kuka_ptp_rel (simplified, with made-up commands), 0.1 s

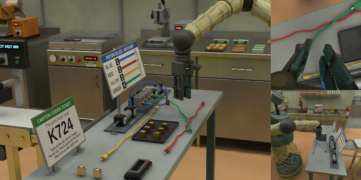R joints 117 27 67 112 108 73 -77, 641 15 107, 2 0 -100, 43 90 1, 28. Torso joints 538. Camera -44 1609 617, 48 -84 -27, -87 -49 -3

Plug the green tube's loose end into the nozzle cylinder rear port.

PTP_REL {A1 0.22, A2 -2.18, A3 0.05, A4 0.33, A5 0.48, A6 -0.88, A7 6.09}
